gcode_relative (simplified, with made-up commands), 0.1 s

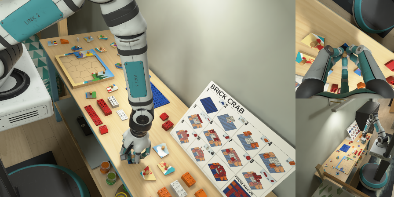R 404 -231 28, 0 0 -100, 39 92 0, 23, tips 0 -17 147, 18 -6 147, 13 18 146, -11 15 147, -19 -6 147. Base. Camera 66 -612 792, 50 55 -67, 82 -55 16

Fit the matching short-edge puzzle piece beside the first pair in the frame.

G91 G1 X0.0 Y0.0 Z0.0 A0.0 B0.0 C0.0 S13.9
M100 (thumb) 0.0 1.6 0.0
M100 (index) -1.4 0.6 0.1
M100 (middle) -0.7 -1.3 0.0
M100 (ring) 0.8 -1.1 0.1
M100 (little) 1.2 0.4 0.0
